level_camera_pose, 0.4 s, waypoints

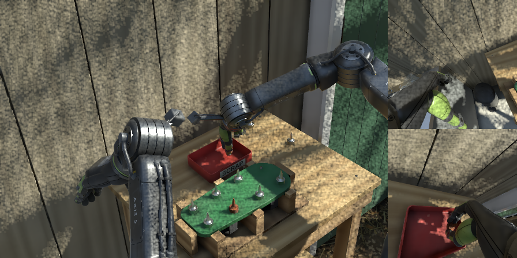R 39 877 1113, 1 100 0, -5 0 100, 14, tips 15 32 124, 23 59 124, 7 62 125, -10 43 56, -22 42 51. L -182 660 688, 0 100 0, 85 0 -53, 96, tips 15 12 123, 21 -106 124, 4 -106 125, -13 -107 122, -28 -104 102. Base. Camera 918, -4 59 81, 100 6 0
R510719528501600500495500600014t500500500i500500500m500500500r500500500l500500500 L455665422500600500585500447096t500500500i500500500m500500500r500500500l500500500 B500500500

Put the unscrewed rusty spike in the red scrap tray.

R510725528501600500494501600001t501514496i499495499m500490496r500499500
